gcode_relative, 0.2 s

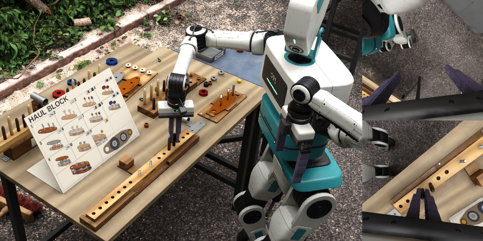R 443 -134 75, 0 0 -100, 100 -8 0, 11. L 202 313 322, 0 0 -100, 0 100 0, 128. Base. Camera 783 1318 1319, -19 -77 -61, -98 21 5

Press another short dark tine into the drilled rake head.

T1 G91 G1 X-0.1 Y-0.3 Z0.8 A0.0 B0.0 C0.0 S0.0
